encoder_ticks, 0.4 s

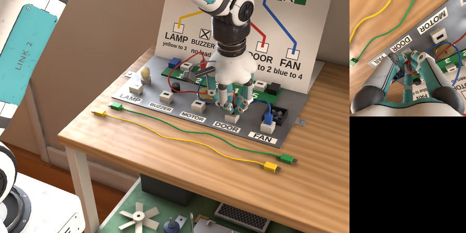R joints 18 34 97 1 46 -19, 610 -177 866, 6 0 -100, 100 0 6, 10, tips 0 -8 147, 12 -2 148, 7 14 149, -7 13 149, -16 -2 149. Torso joints 613. Base. Camera -264 -532 1583, 68 39 -62, 47 -88 -4
2257,2432,3149,2063,2571,1832,10,0,-8,147,12,-2,148,7,14,149,-7,13,149,-16,-2,149,613,0,0,2048

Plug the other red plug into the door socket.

2257,2431,3149,2062,2574,1833,32,0,-25,145,18,-5,148,13,21,149,-13,20,149,-21,-10,148,613,0,0,2048
